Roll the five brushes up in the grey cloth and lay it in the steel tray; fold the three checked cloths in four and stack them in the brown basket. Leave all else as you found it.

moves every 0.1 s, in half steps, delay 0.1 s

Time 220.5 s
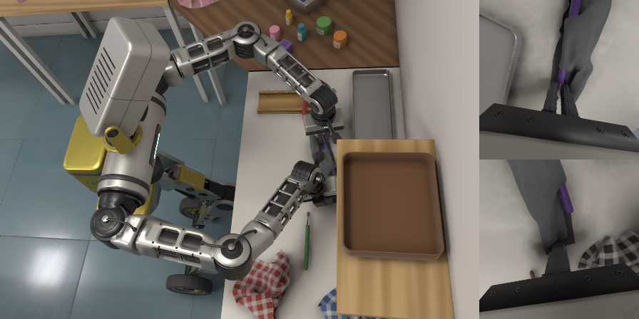C561 R516808367528596502596472500000e458739310 L516803417500600500401500489009e465737468

L500498523499502502500e494492515
L500498523500504500500
L500496521
L499498522500502500500
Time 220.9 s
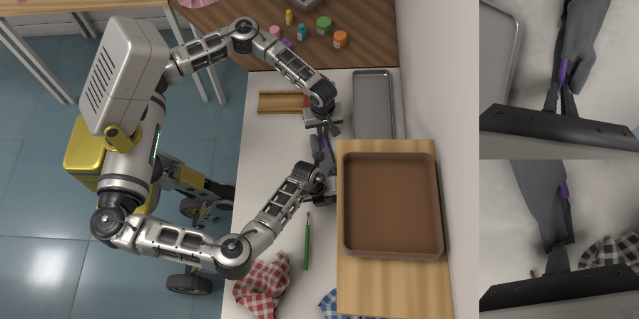C561 R516808367528596502596472500000e458739310 L516802422500600499400500491009e464736471

R502502501 L500498523500502500500
L500498523500504500500
L500498523
L501496526500502500500
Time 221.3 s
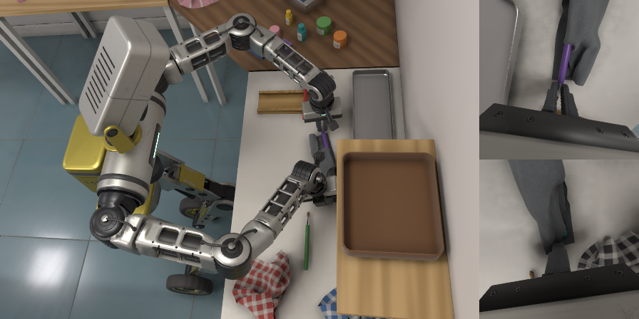C561 R517808367528596502596472500000e458739310 L516802427500600499400500493009e462735474

L501496531500502500500
R498502499500502500500 L502498532500504500500
L503498530500504500500
R500502500500500500500 L501498531
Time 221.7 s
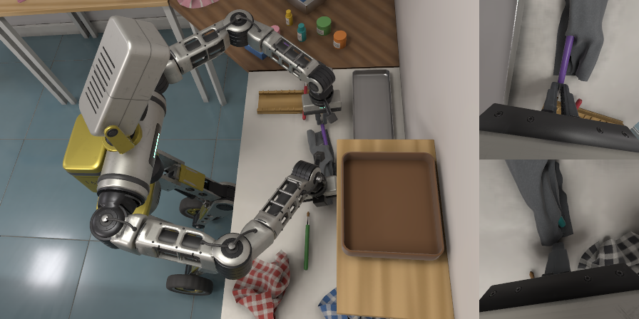C561 R516808367528596502596472500000e458739310 L516801433500600499400500496009e460735478

L501496531500504500500
L501496531
L502498529500504500500
L502498529
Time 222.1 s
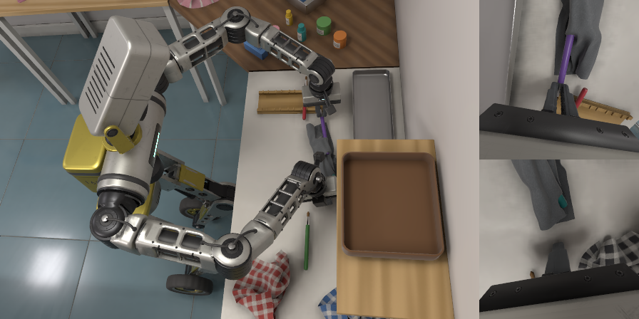C561 R516808367528596502596472500000e458739310 L516800439500600499400500498009e458735482

R502502501 L502498529502502501500
L502498524502502501500
L502498517500502500500
L501498510
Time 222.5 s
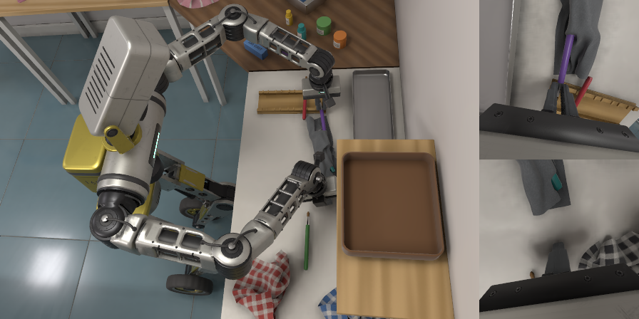C561 R516808367528596502596472500000e458739310 L516800445500600500400500500009e456735484

hold
hold
hold
R499494502
